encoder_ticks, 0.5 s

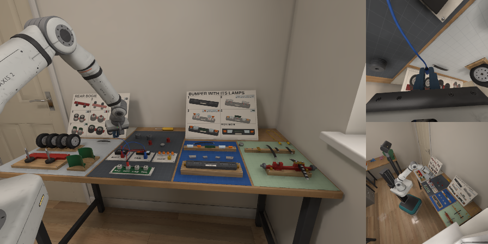R joints -48 50 94 67 32 -107, 417 559 62, -13 57 -81, -99 -15 6, 9. Torso joints 519. Base. Camera 366 -408 425, 42 85 -32, 89 -46 -4
1501,2611,3120,2810,2407,832,9,519,0,0,2048

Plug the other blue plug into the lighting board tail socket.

1527,2496,3240,2876,2346,1108,0,519,0,0,2048
